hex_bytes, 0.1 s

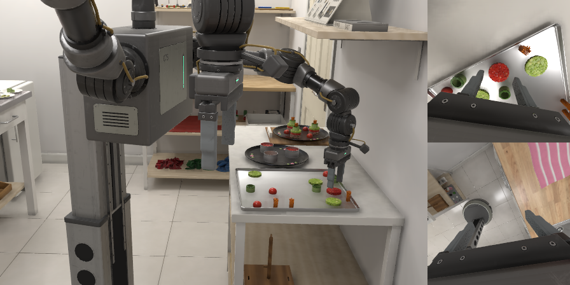R 12 219 657, 0 100 0, -25 0 -97, 110. L 429 595 1442, 0 100 0, -63 0 -78, 63. Base. Camera 1521, 0 30 95, 100 -2 0

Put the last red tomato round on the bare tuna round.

8008008008008008000008017FF8698008008006CF800800800
